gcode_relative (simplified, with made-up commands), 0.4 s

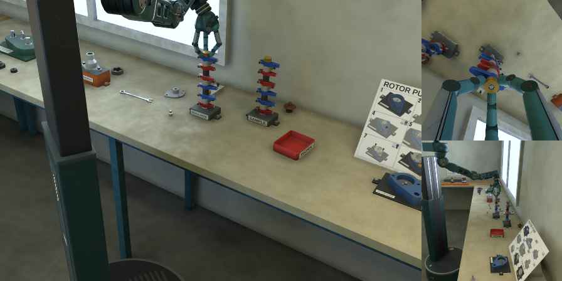R 504 376 278, 0 1 -100, -61 79 0, 27, tips 0 -23 152, 18 11 152, -18 10 153. Base. Camera -299 -1302 1037, 38 76 -53, 90 -43 2

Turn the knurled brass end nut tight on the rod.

G91 G1 X-0.6 Y0.1 Z-0.6 A0.0 B0.1 C32.4 S36.5
M100 (thumb) 0.0 -6.3 0.2
M100 (index) 5.0 3.1 0.3
M100 (middle) -7.1 4.2 -0.6
